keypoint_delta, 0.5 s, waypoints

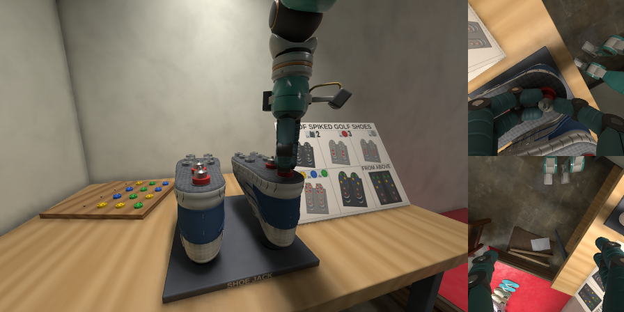R 325 -91 12, 0 100 0, -69 0 72, 126, tips 0 -75 146, 12 74 147, -12 74 147. L 89 77 264, 0 100 0, -34 0 -94, 11, tips 0 16 129, 12 -12 130, -12 -11 130. Base. Head 46 11. Camera 256, 0 19 98, 100 0 0

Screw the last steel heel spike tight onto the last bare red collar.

R500500500 L501502501490499522507499477t500493497i500505498m500502499 B500500500
